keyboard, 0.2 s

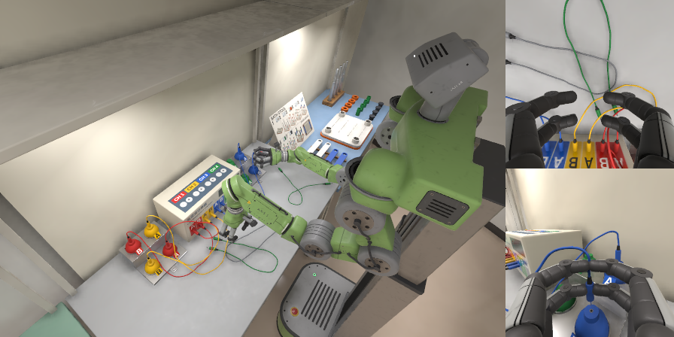R 25 869 1020, -100 1 -8, -8 1 100, 0, tips 19 -7 130, 18 6 131, -18 10 129, -18 -11 129. L -39 878 573, 0 100 0, -58 0 -82, 33, tips 18 25 131, 18 -25 130, -18 -25 130, -18 25 130. Base. Camera 977, 2 68 73, 100 -3 0

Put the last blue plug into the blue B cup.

R> f3 L> x1
